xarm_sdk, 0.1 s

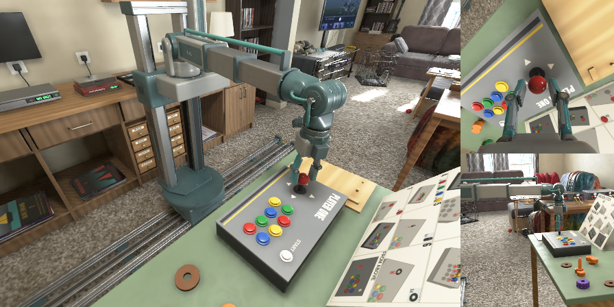R 825 -189 111, 0 0 -100, 55 83 0, 43. Base. Camera 1004 -672 513, -57 60 -57, 72 69 1
arm.set_servo_cartesian([825.4, -188.9, 110.9, -180.0, -0.1, 146.3])
arm.set_gripper_position(379)
base.move(0.0, 0.0, 0.0)

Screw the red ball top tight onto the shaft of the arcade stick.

arm.set_servo_cartesian([825.6, -189.0, 110.7, -180.1, -0.1, 153.5])
base.move(0.0, 0.2, 0.0)
